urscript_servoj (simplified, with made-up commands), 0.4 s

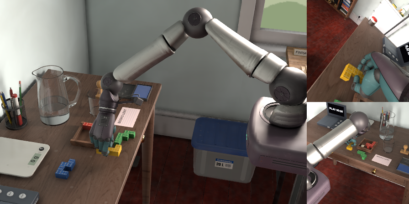R joints 23 72 38 70 1 49 -100, 607 95 33, 0 0 -100, -5 100 0, 6, tips 18 31 107, 19 61 109, 6 44 68, -10 40 60, -21 40 54. Torso joints 685. Camera 192 1134 977, 20 -81 -55, -97 -26 3
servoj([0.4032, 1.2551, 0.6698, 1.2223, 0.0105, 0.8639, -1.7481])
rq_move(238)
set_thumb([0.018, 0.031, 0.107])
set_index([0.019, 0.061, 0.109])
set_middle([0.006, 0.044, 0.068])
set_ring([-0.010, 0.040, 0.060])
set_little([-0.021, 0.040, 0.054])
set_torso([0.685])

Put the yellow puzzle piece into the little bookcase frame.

servoj([0.4273, 1.1601, 0.6102, 1.2896, 0.1317, 0.6107, -1.4536])
rq_move(255)
set_thumb([0.018, 0.037, 0.104])
set_index([0.020, 0.053, 0.105])
set_middle([0.006, 0.045, 0.064])
set_ring([-0.010, 0.041, 0.057])
set_little([-0.021, 0.041, 0.052])
